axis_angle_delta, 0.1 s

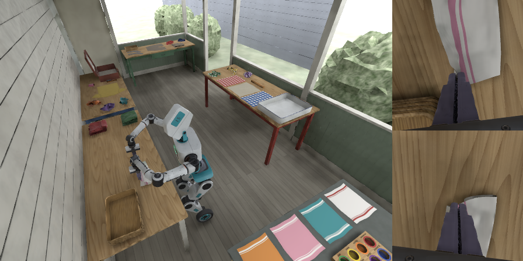R 528 -216 97, 5 6 -100, -100 -6 -5, 1. L 513 43 103, 8 -5 -100, -100 -6 -8, 2. Base. Camera 295 1222 1506, -21 -74 -64, -95 32 -5

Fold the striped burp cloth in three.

right position: -0.1 -0.1 2.1; rotation: -0.14 -0.99 -0.01 0.5; gripper: 0.0
left position: -0.1 0.0 2.1; rotation: -0.22 -0.97 0.08 0.3; gripper: 0.5
